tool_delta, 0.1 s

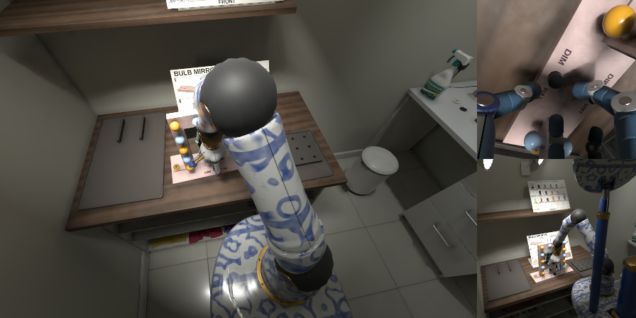R -91 667 448, -5 99 16, -25 -17 95, 40, tips 0 -28 147, 24 14 147, -24 14 147. Base. Head -10 55. Camera 756, 0 82 57, 100 0 0

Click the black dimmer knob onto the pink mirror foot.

R500489475500500500503t500498500i502501500m498501500 E500500
